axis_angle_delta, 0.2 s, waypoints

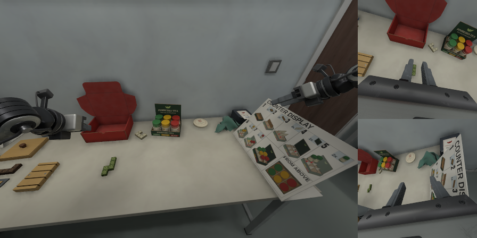R 531 -500 1126, 63 34 -70, 22 -94 -26, 64. L 522 301 1076, 70 1 -71, 1 -100 0, 22. Base. Camera 128 -11 1358, 82 -11 -56, -13 -99 0

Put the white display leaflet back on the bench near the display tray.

right position: -1.8 -4.2 1.6; rotation: 0.75 0.30 -0.59 6.4
left position: 0.0 0.0 0.0
base: 0.0 0.0 0.0
